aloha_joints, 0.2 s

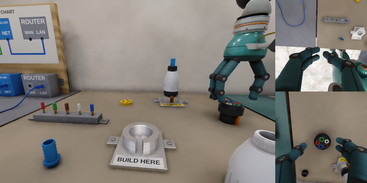R joints 99 66 -70 97 94 -91 -46, 522 -218 928, 0 -1 -100, -17 99 -1, 79, tips 0 -48 146, 12 47 147, -12 47 147. L joints 21 128 27 104 -47 101 -56, 353 344 1170, 0 0 -100, 0 -100 0, 7, tips 0 13 143, 12 -11 145, -12 -11 145. Torso joints 429. Base. Head 6 14. Camera 196 9 1014, 96 9 -25, 10 -100 0
[0.365, 2.239, 0.466, 1.819, -0.813, 1.770, -0.978, 0.05, 0.000, 0.013, 0.143, 0.012, -0.011, 0.145, -0.012, -0.011, 0.145, 1.724, 1.153, -1.217, 1.694, 1.644, -1.580, -0.809, 0.62, 0.000, -0.048, 0.146, 0.012, 0.047, 0.147, -0.012, 0.047, 0.147, 0.429, 0.000, 0.000, 0.000, 0.097, 0.250]

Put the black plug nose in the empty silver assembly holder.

[0.365, 2.239, 0.466, 1.818, -0.813, 1.770, -0.978, 0.11, 0.000, 0.016, 0.145, 0.012, -0.014, 0.146, -0.012, -0.014, 0.146, 1.719, 1.148, -1.219, 1.690, 1.639, -1.575, -0.810, 0.57, 0.000, -0.045, 0.146, 0.012, 0.043, 0.147, -0.012, 0.043, 0.147, 0.429, 0.000, 0.000, 0.000, 0.098, 0.250]
